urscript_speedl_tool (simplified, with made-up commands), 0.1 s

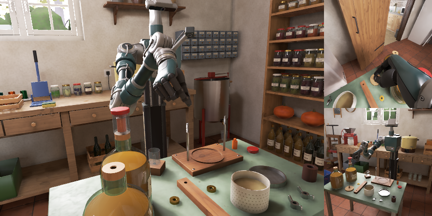R 63 123 566, 49 84 -25, -45 -1 -89, 0, tips 15 40 123, 18 51 125, 6 44 68, -10 41 60, -21 40 55. Base. Camera 455, -1 24 97, 100 4 0

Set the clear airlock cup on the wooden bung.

speedl(in_tool([-0.090, -0.044, 0.013, -0.10, -0.04, 0.04]), a=5)
rq_move(235)
set_thumb([0.000, -0.140, 0.020])
set_index([-0.020, 0.150, 0.020])
set_middle([0.000, 0.000, 0.020])
set_ring([0.000, 0.000, 0.010])
set_little([0.000, 0.000, 0.010])
set_base([0.000, 0.000, 0.00])
